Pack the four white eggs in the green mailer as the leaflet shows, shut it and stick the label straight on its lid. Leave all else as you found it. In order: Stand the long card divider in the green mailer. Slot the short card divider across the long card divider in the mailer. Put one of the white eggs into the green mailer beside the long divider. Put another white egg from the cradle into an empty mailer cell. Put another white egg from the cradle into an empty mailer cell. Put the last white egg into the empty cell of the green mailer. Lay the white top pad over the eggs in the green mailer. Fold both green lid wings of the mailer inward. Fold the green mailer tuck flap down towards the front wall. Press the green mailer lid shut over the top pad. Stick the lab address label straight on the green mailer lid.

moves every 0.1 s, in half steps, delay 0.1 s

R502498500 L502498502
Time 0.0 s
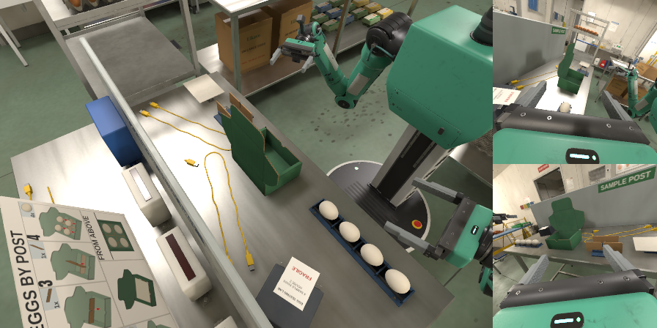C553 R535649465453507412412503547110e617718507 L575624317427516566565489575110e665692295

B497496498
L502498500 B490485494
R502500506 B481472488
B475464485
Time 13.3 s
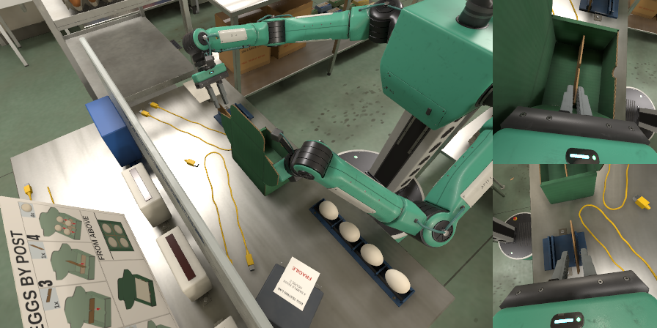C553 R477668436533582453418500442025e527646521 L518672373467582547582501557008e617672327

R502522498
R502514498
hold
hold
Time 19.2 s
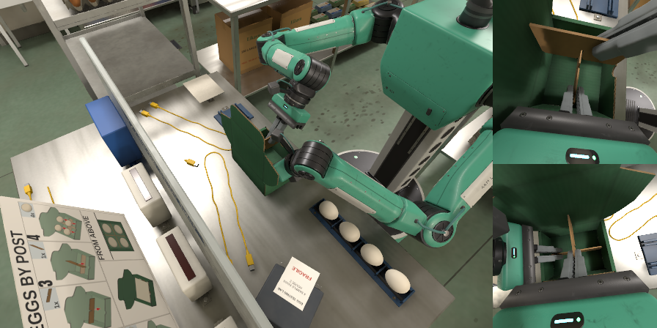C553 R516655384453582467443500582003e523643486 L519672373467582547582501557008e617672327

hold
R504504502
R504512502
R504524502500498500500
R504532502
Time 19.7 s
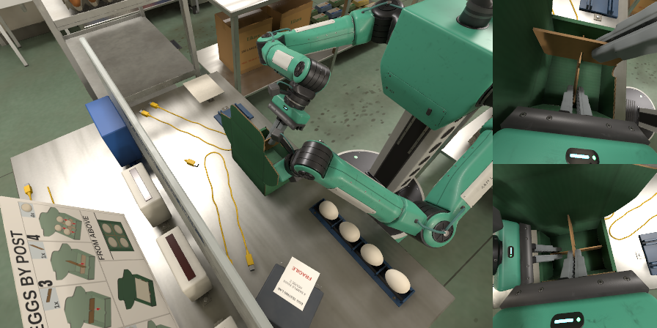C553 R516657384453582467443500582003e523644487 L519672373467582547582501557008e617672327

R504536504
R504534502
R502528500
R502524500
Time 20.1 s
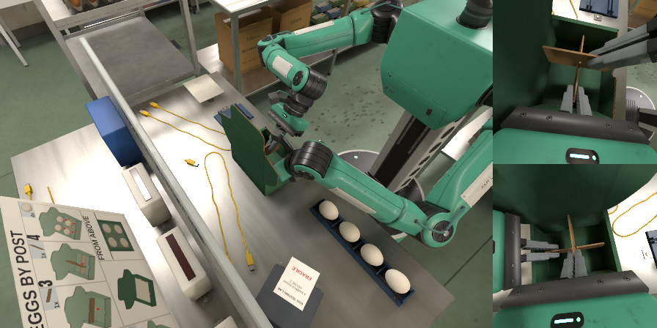C553 R516665384453582467442500581003e523648489 L518672373467582547582501557008e617672327

R502520502
R502520502
R502522500
R502522500
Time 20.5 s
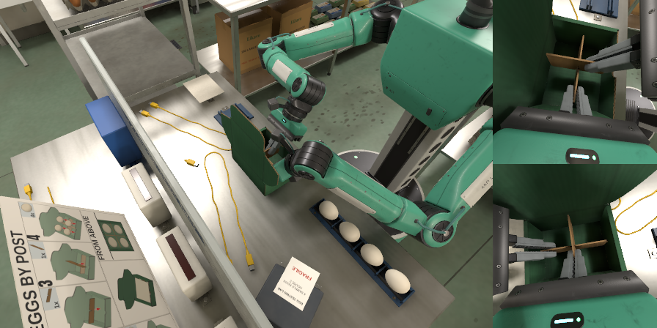C553 R516669384453582467442500581003e524650490 L519672373467582547582501557008e617672327

R502520500
R502516500
R502510500
R502506500
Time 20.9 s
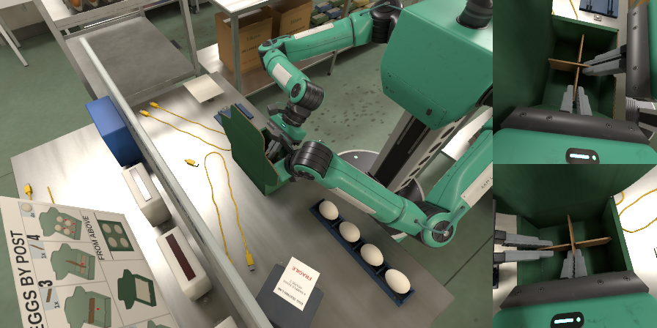C553 R516674384453582467442500581003e525653490 L518672373467582547582501557008e617672327

hold
hold
L502498500
hold
R502500500500500500515 L502498500500500500509
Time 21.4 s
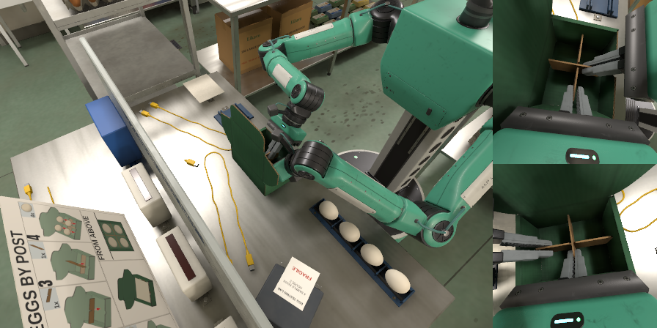C553 R516674384453582466442500581003e525653491 L519672373467582547582501557008e617672327

hold
hold
hold
R504496502 L504496500
R506488502 L504488498
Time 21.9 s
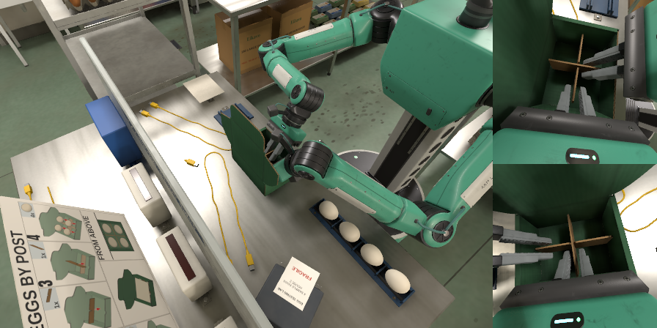C553 R516674384453582466442500581018e525653491 L519672373467582547582500557017e617672327

R508476504 L504478496
R512458509 L509462490
R511444515 L513450487500498500540
R504438532 L519446485500490498540e497482490
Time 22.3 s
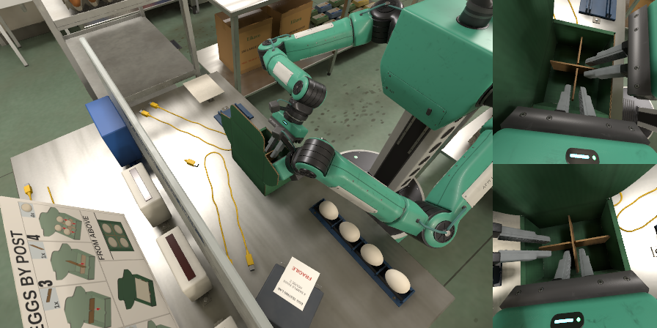C553 R517670385453582467442500581018e524651491 L519668372467582547582500557017e617670326

R495444552 L525452485498478498540e505490488
R480452575 L533466486498464496540e517502485
R471458589 L539474486496454496540e523506481
R465468596506494504500 L543482484496448494521e523508483
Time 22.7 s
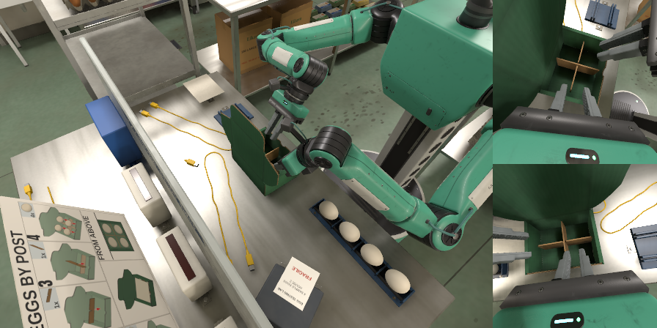C553 R516659395453582466442500581018e523646499 L524659368461583541572500569043e618667323

R461478598509488511500 L545482482496444494500e519506485
R457492598517480521500 L545484482496444494500e517496481
R455502598522472531500 L545486480496444494500e522476465
R453506594526466535500 L546490472498444494500e529456451
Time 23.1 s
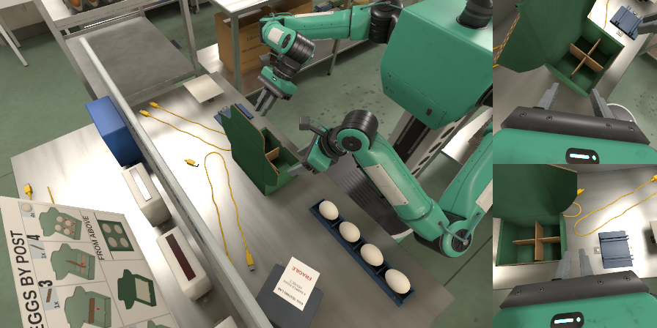C553 R507654416449580468436490576018e525642520 L533655365452585522540499592064e623668319

R455508594528464536500 L548496463498444494500e535450446
R455508592528464538500 L549504453500444496500e541450446
R453510594528462538500 L549508445500444496500e545450448
R453510594528462538500 L549512441500444494500e545448452
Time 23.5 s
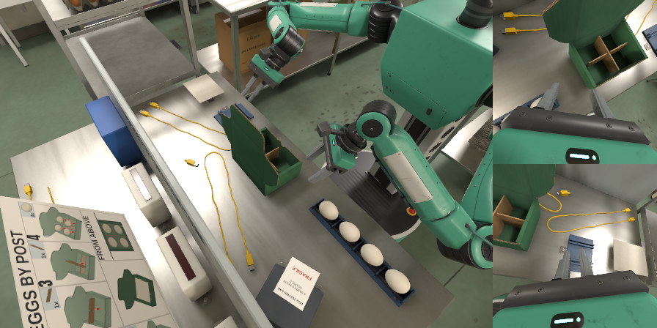C553 R497656435437571468426459553018e534638543 L542655357450587500501500600064e630659308

R453508594528464538500 L549512441500444494500e542448458
R455508592528464538500 L547512444502446496500e542448462
R455508590526464537500 L545510448502450496500e538448468
R457508590526464537500 L536508460500462496500e529454476
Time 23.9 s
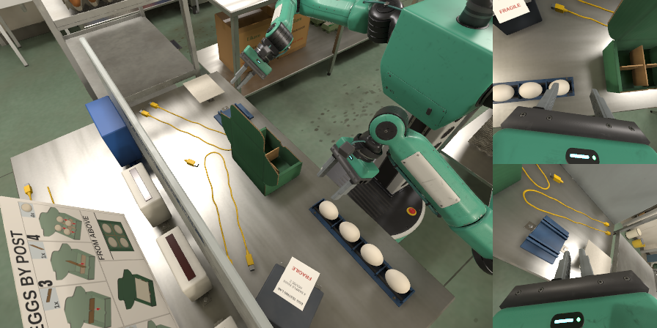C553 R487659455429560463431431522018e550633565 L552658345457588482461500592064e640648299

R457508590528464538500 L525504473500476498500e521462483
R457508590528464536500 L513502487500488500500e508476492
R462506580524466533500
R471504560519474527500
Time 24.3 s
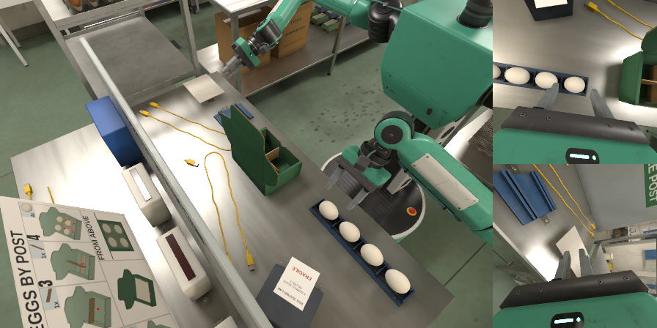C553 R477661474425548454450414491018e566626578 L557659339462589474443500582064e645640295

R482500541513484519500
R493500520506492508500
R500498504
hold
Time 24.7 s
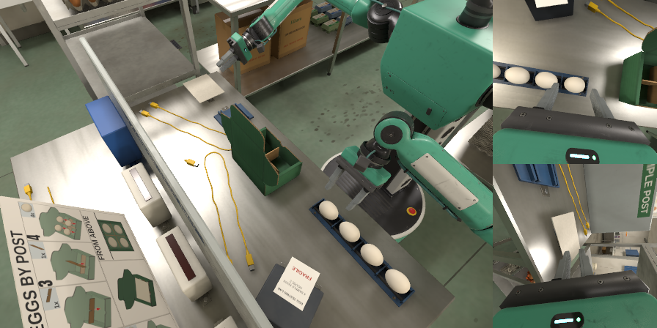C553 R472662483425542449465409476018e572622582 L557659339462589474443500582064e645640295

hold
hold
hold
R504496496
hold
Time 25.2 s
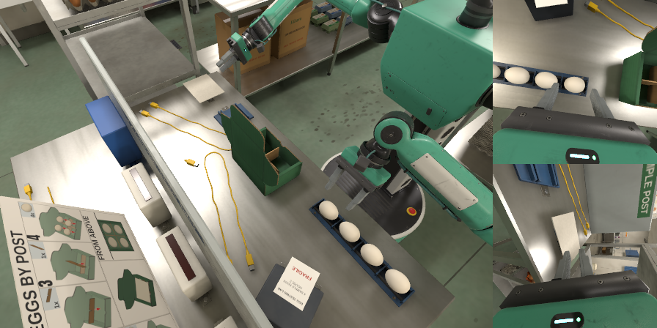C553 R472662483426542448465409476018e572622582 L557659339462589474443500582064e645640295

hold
hold
L500508498
L496520498500500498500
L494534496
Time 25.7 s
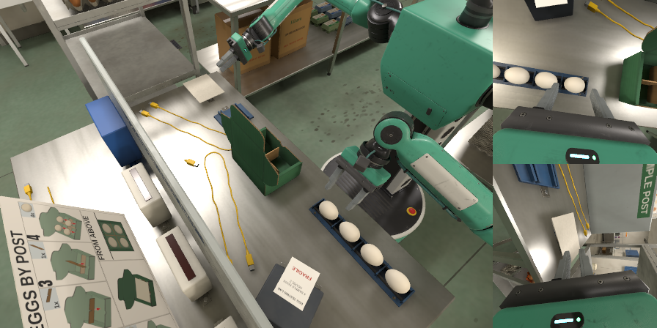C553 R473662483426542448465409476018e572622582 L557660339462589474443500582064e645640295

L494544496502500498500
L498546498
L500540498
L502528498
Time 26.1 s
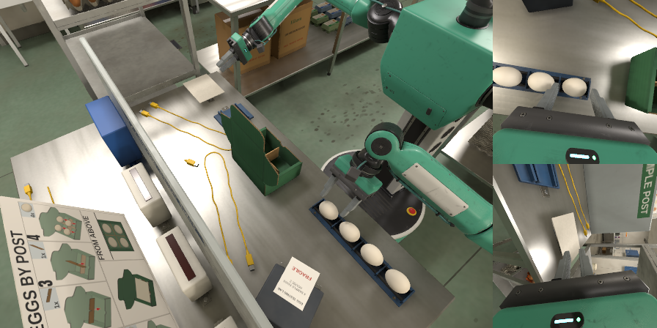C553 R473662483426542448465409476018e572622582 L555668338464590475443500582064e645644295

L502518500
L502508500
hold
hold
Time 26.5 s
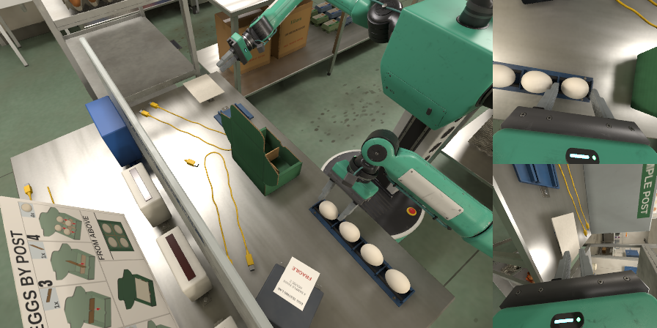C553 R473662483426542448465409476018e572622582 L555673338464590475443500582064e646646295

L502498500500500500497
hold
L502498500500500500497
hold
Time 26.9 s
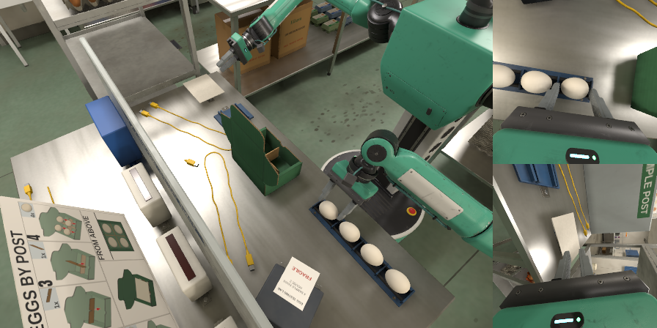C553 R473662483426542448465409476018e572622582 L555673338464590475443500582061e646646295

L504498498500500500497
hold
L502498500500500500497
L502498500
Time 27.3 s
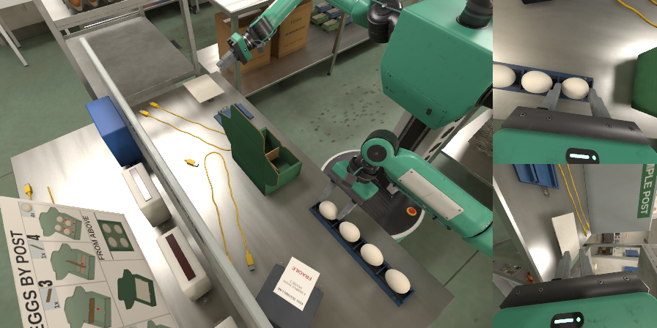C553 R473662483426542448465409476018e572622582 L555673338464590475443500582055e646646295

hold
hold
L502490500
L502480500
L496466504
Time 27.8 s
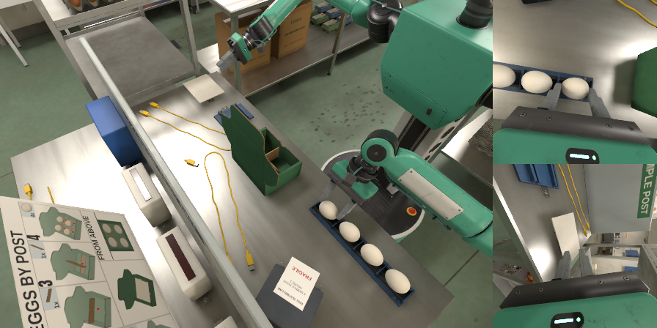C553 R473662483426542448465409476018e572622582 L555672338464590475443500582055e646646295

L487456509
L471450522
L454448536
L439454547
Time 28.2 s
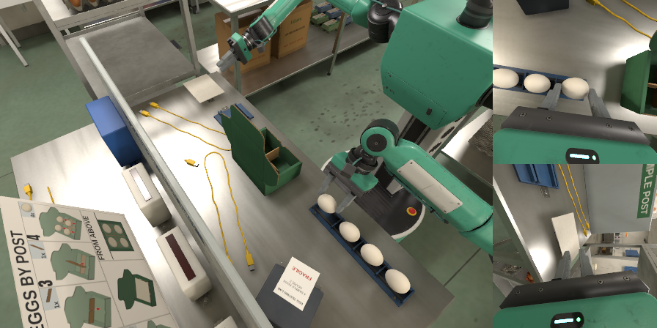C553 R473662483425542448465409476018e572622582 L552664341464590475443500582055e640642297

L433462552e422462542
L427476556500498500500e423450544
L425488556e425460550
L423498558e427482558
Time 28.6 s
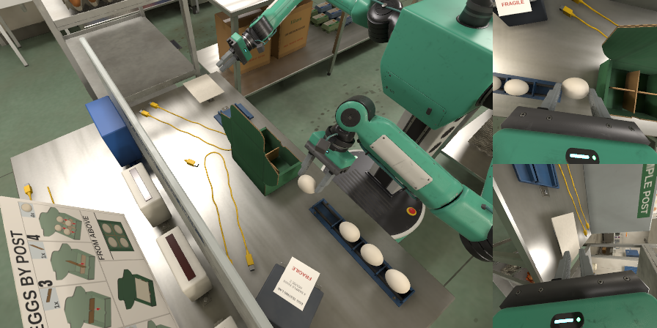C553 R473662483426542448465409476018e572622582 L537657351465590475443501582055e624634305

L423500558500500502500e428496566
L425502556e434498567
L431504552e442494563
L448502539
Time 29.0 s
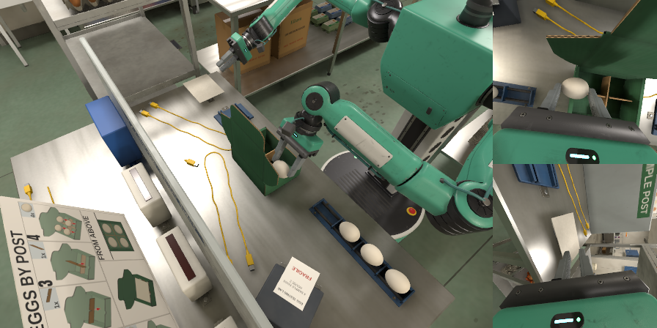C553 R473662483425542448465409476018e572622582 L521657364465590475442501582055e609631318

L469500526500498502500
L487498509
hold
hold
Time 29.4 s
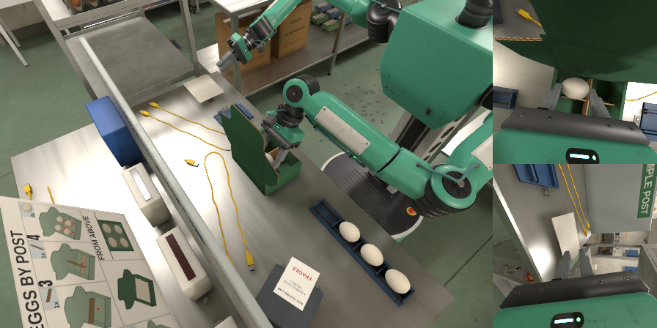C553 R473662483426542448465409476018e572622582 L512658370465590474442501581055e602630326

L504498500
hold
hold
L502508500502502500500
L502518500
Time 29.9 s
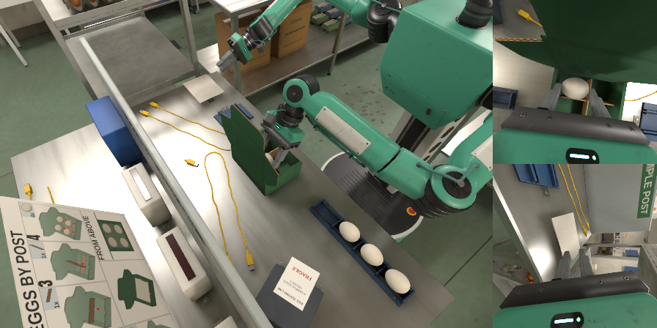C553 R473662483426542448465409476018e572622582 L512658370464590474442500581055e603630326

L502532500500502500500
L502542500
L502546502
L502542500
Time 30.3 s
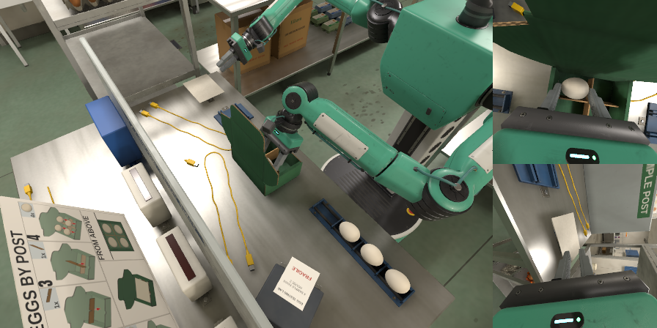C553 R473662483426542448465409476018e572622582 L512664370464590475443500582055e603634326

L502534500
L502526500
L502516502
L502510500
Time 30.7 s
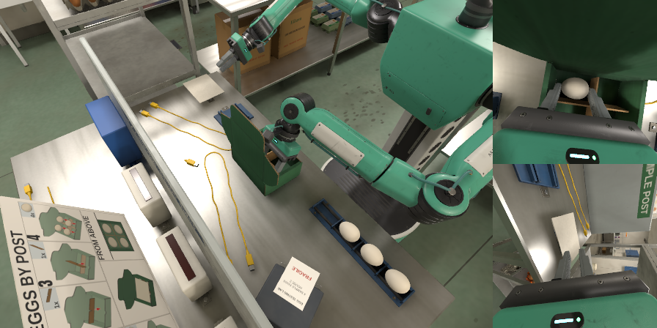C553 R473662483426542448465409476018e572622582 L512672370464590475443500582055e604638326

hold
L504500498
hold
hold
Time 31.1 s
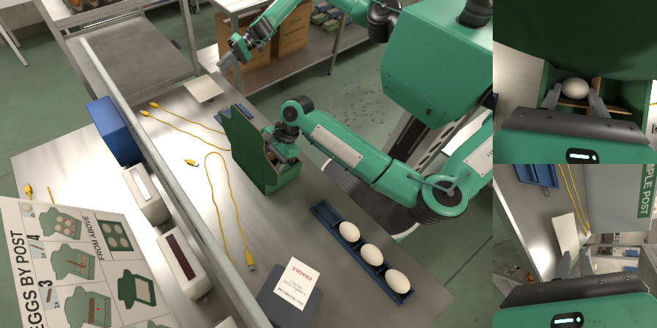C553 R473662483426542448465409476018e572622582 L512674371464590475443500582055e604639326

L502498500500500500503
hold
hold
L502492500
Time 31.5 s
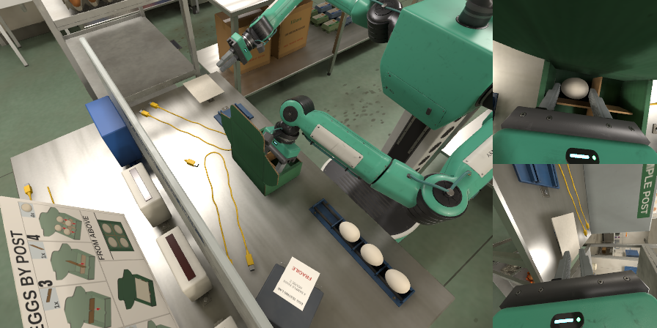C553 R473662483426542448465409476018e572622582 L512674371464590475443500582058e604639326

L502482500
L504468500
L506454498500502500505
L513444491
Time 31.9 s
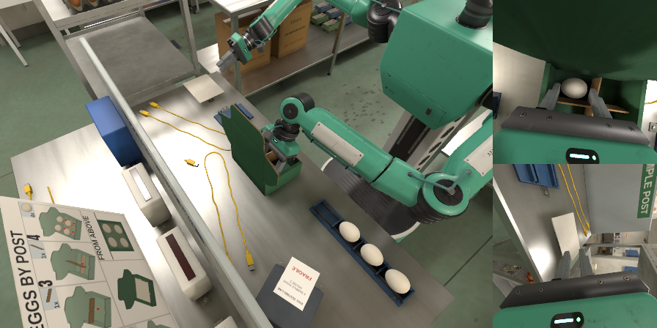C553 R473662483426542448465409476018e572622582 L512671371464590475443500582058e603637326

L523440479
L544450462
L561460449
L576478436
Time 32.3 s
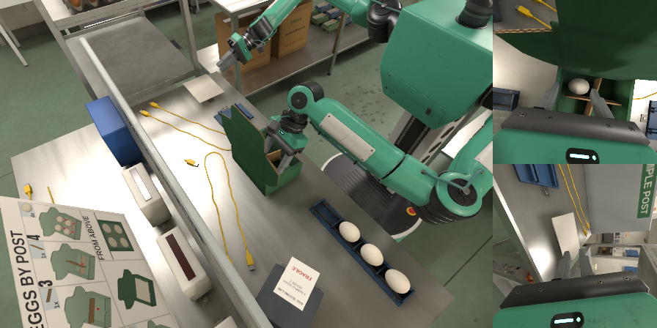C553 R473662483426542448465409476018e572622582 L516660367464590475444500583063e606632321

L582492432
L584502430500498502500
L584502430
L586504431500500500500
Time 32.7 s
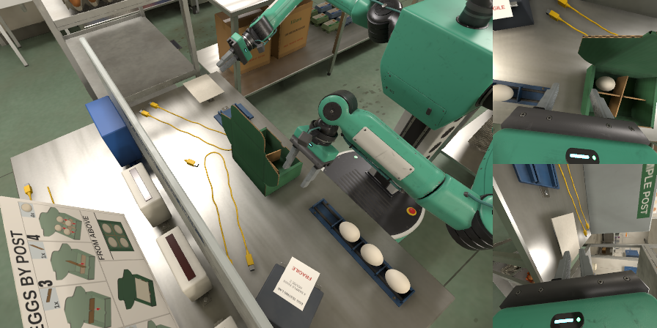C553 R473662483426542448465409476018e572622582 L532657353463590475443499582063e621633307

L586504431
L584504428
L584502428
L582504432
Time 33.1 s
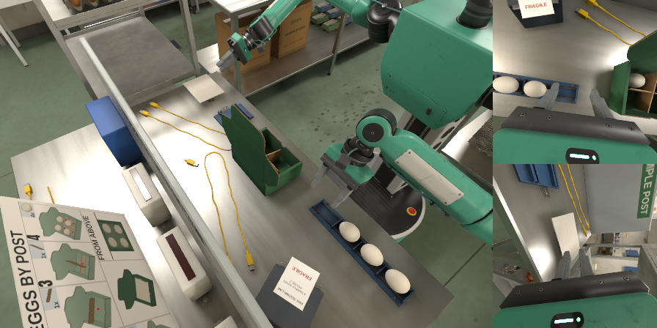C553 R473662483426542448465409476018e572622582 L550658338463589475443499582063e641635296

L575502438498500500500
L559502453
L538502468
L519500485
